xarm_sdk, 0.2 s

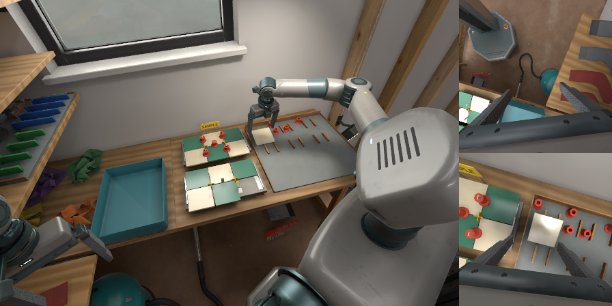R 667 -376 117, 17 -8 -98, -36 -93 2, 118. L 435 479 315, 0 0 -100, 0 100 0, 128. Base. Camera 88 289 817, 56 -43 -70, -65 -75 -6
right.set_servo_cartesian([666.8, -376.2, 116.8, 178.9, -10.7, -20.7])
right.set_gripper_position(786)
left.set_servo_cartesian([434.7, 478.5, 315.1, -180.0, -0.1, 179.9])
left.set_gripper_position(850)
base.move(0.0, 0.0, 0.0)

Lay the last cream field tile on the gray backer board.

right.set_servo_cartesian([677.7, -415.2, 88.9, 180.0, -11.3, -27.3])
left.set_servo_cartesian([434.8, 478.6, 315.3, -180.0, -0.1, 179.9])
